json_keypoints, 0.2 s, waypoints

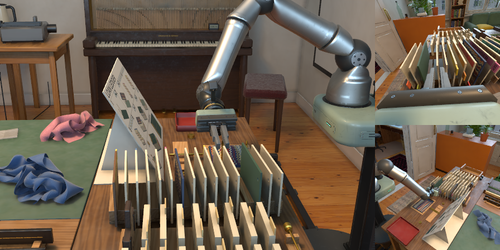R 535 377 120, -7 94 -34, 100 8 0, 13. Base. Camera 689 1434 575, -5 -93 -35, -100 6 1
{"arm": {"points": [544.0, 264.1, 161.1, 519.0, 375.4, 120.3, 551.6, 377.9, 120.3]}, "base": [0.0, 0.0, 0.000]}

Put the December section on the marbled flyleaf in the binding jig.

{"arm": {"points": [541.8, 296.3, 149.3, 517.1, 407.7, 108.6, 549.6, 410.1, 108.4]}, "base": [0.0, 0.5, 0.000]}
